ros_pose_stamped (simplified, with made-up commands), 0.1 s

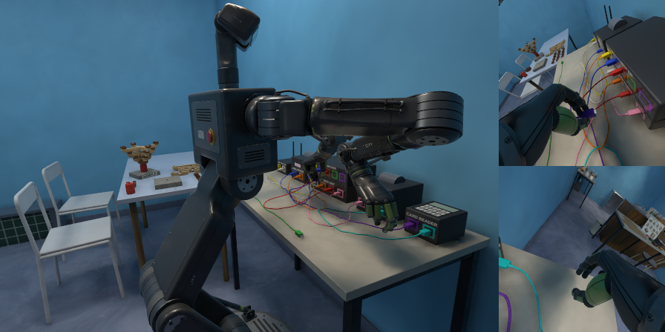R 296 -351 95, 6 -10 -99, -35 -93 7, 28, tips 15 25 124, 24 68 125, 6 69 125, -10 40 66, -21 39 60. L 404 5 127, 17 7 -98, 4 -100 -7, 9, tips 14 -37 124, 24 -62 126, 6 -59 125, -10 -43 56, -22 -42 51. Base. Camera -351 -751 444, 48 84 -24, 86 -51 -5
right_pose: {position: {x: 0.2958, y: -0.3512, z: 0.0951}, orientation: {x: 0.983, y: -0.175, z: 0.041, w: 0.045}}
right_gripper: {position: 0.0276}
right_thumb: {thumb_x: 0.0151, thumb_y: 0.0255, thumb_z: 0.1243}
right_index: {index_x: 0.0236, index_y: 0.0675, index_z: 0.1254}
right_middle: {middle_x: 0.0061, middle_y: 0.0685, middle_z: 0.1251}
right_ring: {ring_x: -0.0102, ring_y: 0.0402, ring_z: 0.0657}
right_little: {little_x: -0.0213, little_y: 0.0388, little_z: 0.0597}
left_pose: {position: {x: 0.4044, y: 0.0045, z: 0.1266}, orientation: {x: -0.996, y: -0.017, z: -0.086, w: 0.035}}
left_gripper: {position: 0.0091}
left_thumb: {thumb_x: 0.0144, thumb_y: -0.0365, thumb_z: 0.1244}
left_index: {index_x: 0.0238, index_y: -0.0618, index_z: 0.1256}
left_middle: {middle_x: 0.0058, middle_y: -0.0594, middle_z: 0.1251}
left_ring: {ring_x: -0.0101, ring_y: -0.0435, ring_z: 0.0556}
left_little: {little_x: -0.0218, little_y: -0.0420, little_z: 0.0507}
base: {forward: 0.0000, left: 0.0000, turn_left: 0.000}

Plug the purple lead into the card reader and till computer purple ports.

right_pose: {position: {x: 0.2959, y: -0.3517, z: 0.0948}, orientation: {x: 0.983, y: -0.175, z: 0.041, w: 0.045}}
right_gripper: {position: 0.0277}
right_thumb: {thumb_x: 0.0152, thumb_y: 0.0245, thumb_z: 0.1246}
right_index: {index_x: 0.0236, index_y: 0.0676, index_z: 0.1254}
right_middle: {middle_x: 0.0064, middle_y: 0.0691, middle_z: 0.1254}
right_ring: {ring_x: -0.0103, ring_y: 0.0401, ring_z: 0.0657}
right_little: {little_x: -0.0210, little_y: 0.0388, little_z: 0.0596}
left_pose: {position: {x: 0.4409, y: -0.0034, z: 0.1215}, orientation: {x: -0.996, y: -0.010, z: -0.086, w: 0.034}}
left_gripper: {position: 0.0000}
left_thumb: {thumb_x: 0.0174, thumb_y: -0.0595, thumb_z: 0.1154}
left_index: {index_x: 0.0218, index_y: -0.0488, index_z: 0.1216}
left_middle: {middle_x: 0.0058, middle_y: -0.0496, middle_z: 0.1203}
left_ring: {ring_x: -0.0102, ring_y: -0.0438, ring_z: 0.0554}
left_little: {little_x: -0.0213, little_y: -0.0420, little_z: 0.0507}
